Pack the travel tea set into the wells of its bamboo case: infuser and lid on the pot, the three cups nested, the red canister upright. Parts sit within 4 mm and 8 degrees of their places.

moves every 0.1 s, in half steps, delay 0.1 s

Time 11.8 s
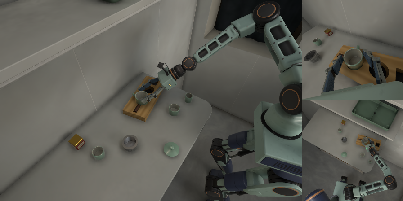C548 R487669410420558483480501598084e614577432

hold
hold
R502480498
R501460490
R498450464502502500500
R495454434500504500500
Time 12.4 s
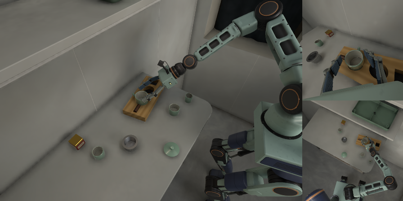C548 R487663409420557483480501598084e613570429

R492470410500504500500
R493490400500504500503
R493500398500506500500e431448439
R492502396500506500504e426454436
R492504396500506500500e426464434
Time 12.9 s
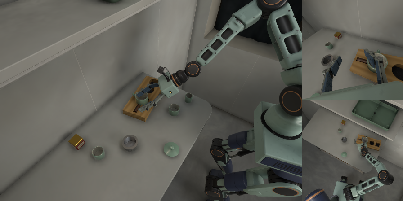C548 R485658383419557488485500599088e597554413

R493506400500506500500e428474434
R493510398500504498500e430484435
R493514398500504498500e429496440
R490524411500506500500e428512450
R487534423e431526459
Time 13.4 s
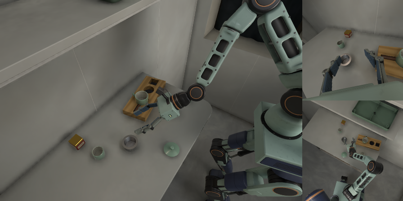C548 R482660356418557492491500600089e577551397

R484538449500502500500
R485532476
R491520491
hold
hold
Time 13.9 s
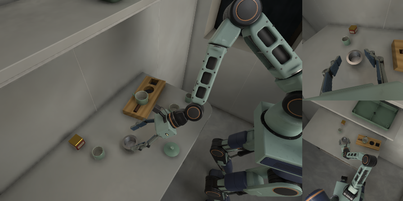C548 R479668346418557494492499600089e568558394

hold
hold
R492508501
R484518504
R482524504
R484522502
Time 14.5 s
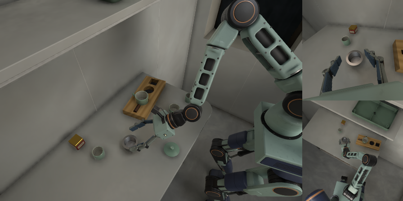C548 R477671347418557494492499600089e565562395

R492516501
R496508500
hold
hold
R500500498498500500468
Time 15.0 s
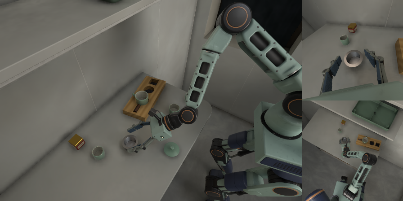C548 R475674347418557494492499600089e564564395

hold
hold
hold
hold
hold
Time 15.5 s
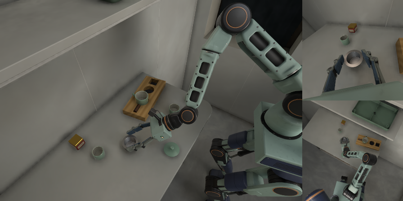C548 R475674347418557493492500600069e564564395

hold
hold
R501480506
R504462516
R508448537502504498500
R511442559502508500500
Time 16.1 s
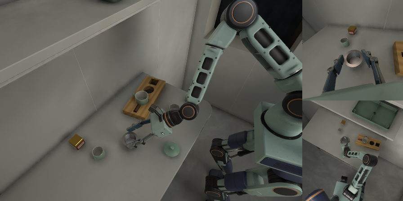C548 R476666351418557495493500600069e570557395

R513446575500514500500
R514452587500518500500
R514460591500520500500e549456492
R514466591500524500500
R515472595500526500500
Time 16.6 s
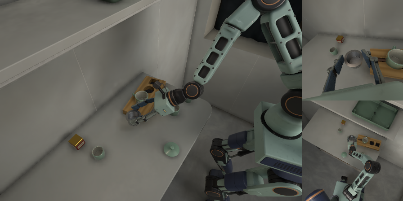C548 R480653374419557509511500599069e584544395

R515476597500524500500
R515480597500522500500
R515486599502522500500
R514496591502520500500
R513506583500516500500
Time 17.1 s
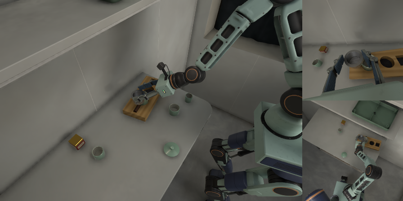C548 R484649401422557525531500595069e592540396

R509516559500510500500
R506520534
R504516514
hold
hold
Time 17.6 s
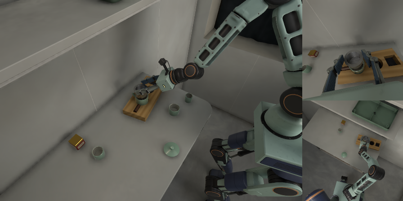C548 R486653410423557529535500594069e593544400

R500500500
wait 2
R502506500500500502500
R504512500
R504522502
R502528502
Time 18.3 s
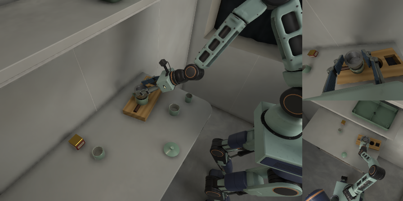C548 R486655410423557529535500594069e592546403

R500532500
R498532500498500500500
R500528500
R500522500
R500512500
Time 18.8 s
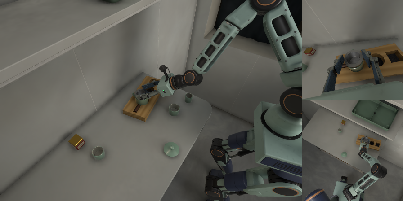C548 R486663410423557528535501594069e589553408

R500504500500500500513
R500500500
hold
hold
hold
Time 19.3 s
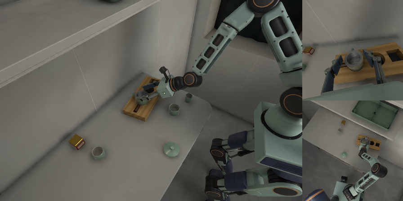C548 R486664410423557528535501594082e589553408

hold
R505482491
R516466478500498500500
R533464450502490500500
R546476428502478500489e538464482
